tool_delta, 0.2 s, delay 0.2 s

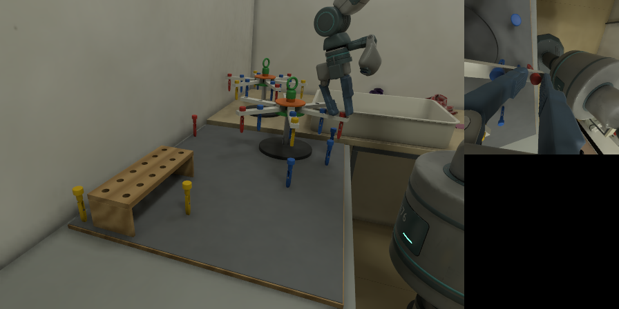R 337 228 831, 27 94 -19, 76 -33 -56, 26. Base. Camera 409, 1 41 91, 100 -3 0

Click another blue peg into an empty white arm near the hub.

R480504473506500497502 B500500500
